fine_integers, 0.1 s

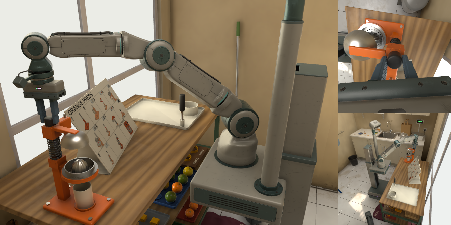R 568 385 317, -1 1 -100, 98 21 -1, 31. Base. Camera -109 1010 702, 37 -84 -40, -92 -40 -1
56842,38526,31660,-19698,-24295,14,3121,0,0,0

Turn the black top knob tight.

57021,38794,31747,-24827,-19027,-35,2527,9,0,3
